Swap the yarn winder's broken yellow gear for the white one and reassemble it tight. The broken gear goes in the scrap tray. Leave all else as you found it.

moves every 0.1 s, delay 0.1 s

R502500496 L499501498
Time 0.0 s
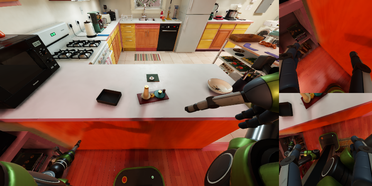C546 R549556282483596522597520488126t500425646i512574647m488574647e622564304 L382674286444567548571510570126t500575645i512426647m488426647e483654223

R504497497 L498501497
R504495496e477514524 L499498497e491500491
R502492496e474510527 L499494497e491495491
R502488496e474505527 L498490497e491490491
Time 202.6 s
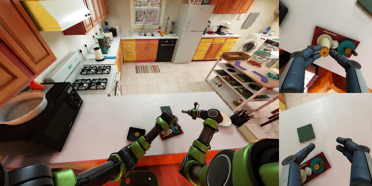C546 R605679362508582557599502483056t500463645i512537647m488536647e570660260 L560695335500600501586500551016t500516644i512484646m488483646e483649267

L501504497500503500500t500477488i500518493m500520492
L500506496500508500500t500475487i500520492m500522491
L500507496500515500500t500472484i500522490m500525489
L500507497499516500500t500471483i500523489m500526488
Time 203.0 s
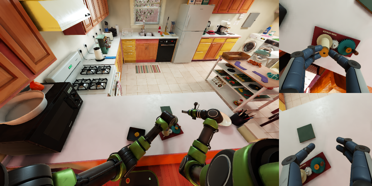C546 R605679362508582557599502483056t500463645i512537647m488536647e570660260 L560695335500600501590499543014t500515644i512485645m488484646e483649267

L500506497499511500500m500524489
Lt500471484i500523490
L500506497
hold
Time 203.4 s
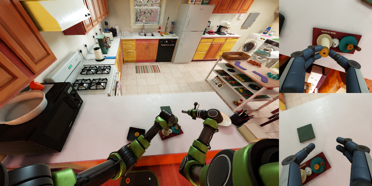C546 R605679362508582557599502483056t500463645i512537647m488536647e570660260 L560695335501600500594499535014t500515643i512485645m488484645e483649268

hold
L500506497500508501500
L500506497500515501500
L500506497500515501500
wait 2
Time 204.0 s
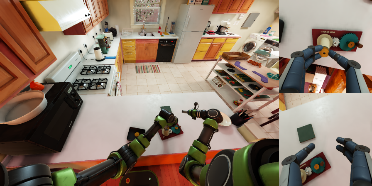C546 R605679362508582557599502483056t500463645i512537647m488536647e570660260 L561695335500600500598500522013t500515643i512485645m488484645e483648270

hold
hold
L500506497500509500500
L500506497500515500500
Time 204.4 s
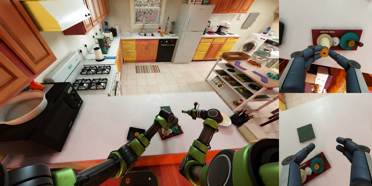C546 R605679362508582557599502483056t500463645i512537647m488536647e570660260 L561695335500600500598500519013t500515643i512485645m488484645e483648270

L500506497500515500500
hold
hold
hold
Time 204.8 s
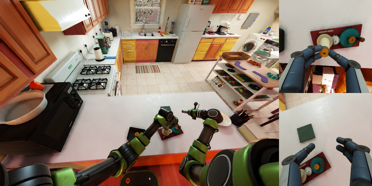C546 R605679362508582557599502483056t500463645i512537647m488536647e570660260 L561695335500600501600500506013t500515643i512485645m488485645e483647271

hold
L500506498499509501500
L500506498500516501500
L500505498500515500500
hold
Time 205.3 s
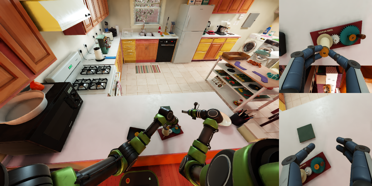C546 R605679362508582557599502483056t500463645i512537647m488536647e570660260 L561695335500600501600500494013t500515643i512484645m488485645e484646273

hold
hold
hold
L500505499500505501500
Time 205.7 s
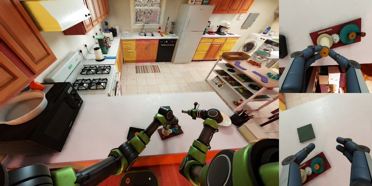C546 R605679362508582557599502483056t500463645i512537647m488536647e570660260 L561695335500600500600500493013t500515643i512484645m488485645e484646273

L500505499500508500500
hold
L500505499500505500500
hold
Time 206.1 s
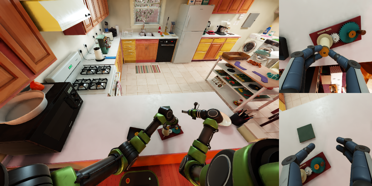C546 R605679362508582557599502483056t500463645i512537647m488536647e570660260 L561695335500600500599500487013t500515643i512484645m488486645e484646273

Li500525489m500521491
hold
Lt500478489i500519492m500516493
Lt500492497i500507498m500506498
L500503499t500501500i500499500m500499500
L500502500t500502500i500498500m500498500
L500500500t500502500i500497500m500496500
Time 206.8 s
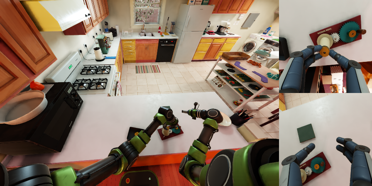C546 R605679362508582557599502483056t500463645i512537647m488536647e570660260 L560695334500600500599500486017t500518644i512482645m488485645e485646273

L499490499501502500500t500503499i500497500m500495500
L496480497503504499500t500514501i500487501m500484502
L483476490506507497500t500526501i500480501m500474501
L468480481508510495500t500522501i500480501
